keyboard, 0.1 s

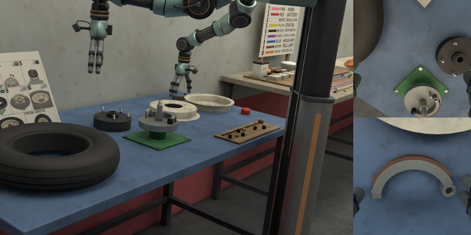R 67 496 2241, 0 100 0, -58 0 -82, 122, tips 0 -70 146, 12 69 147, -12 69 147. L -235 271 1518, 0 100 0, -3 0 100, 126, tips 0 75 145, 12 -74 147, -12 -74 147. Base. Camera 528, 2 27 96, 100 -9 0

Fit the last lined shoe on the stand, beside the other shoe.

R> f3 x1
